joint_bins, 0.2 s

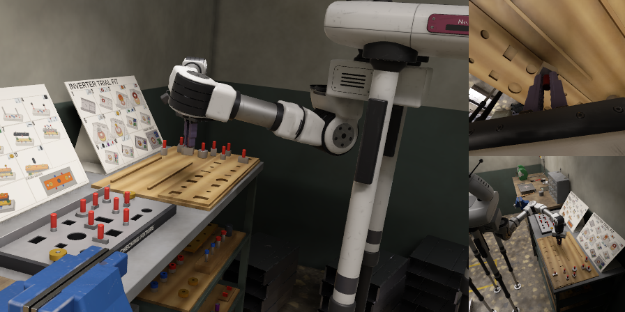R joints -49 101 82 112 77 93 51, 684 -66 977, 0 -1 -100, 90 -43 1, 11. Torso joints 617. Camera -31 1107 1294, 42 -87 -25, -89 -45 9

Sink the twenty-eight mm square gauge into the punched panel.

101 125 124 140 129 130 148 0 128
